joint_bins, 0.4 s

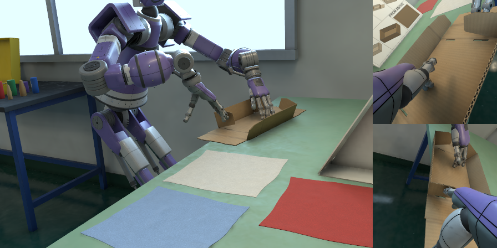R joints 60 61 -36 113 75 -77 -20, 438 -250 861, -13 -20 -97, 53 81 -24, 96, tips 15 -6 124, 24 142 99, 4 151 104, -13 128 111. L joints 76 28 -59 94 48 -67 11, 542 29 821, -5 5 -100, -73 68 7, 0, tips 55 -104 74, 19 -105 124, 4 -108 125, -15 -130 113. Torso joints 409. Base. Camera 1123 -1445 1228, -51 82 -27, 86 51 -8

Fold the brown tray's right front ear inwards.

133 115 122 133 113 123 151 255 128 128 128 128 128 128 127 131 125 128 128 128 128 128 128 128 128 128 128 0 128 128 128 128 128 128 129 130 129 128 128 128 128 128 128 128
